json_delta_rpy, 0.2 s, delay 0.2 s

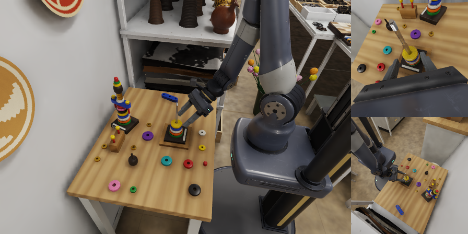R 381 -26 104, 61 36 -70, 51 -86 0, 58. Base. Camera 310 577 677, 12 -72 -68, -98 -19 2

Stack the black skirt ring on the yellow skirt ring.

{"arm": {"position": {"x": -12.6, "y": 32.3, "z": -6.6}, "rotation": {"roll": 0.1, "pitch": 0.4, "yaw": 6.9}, "grip": 0.59}}
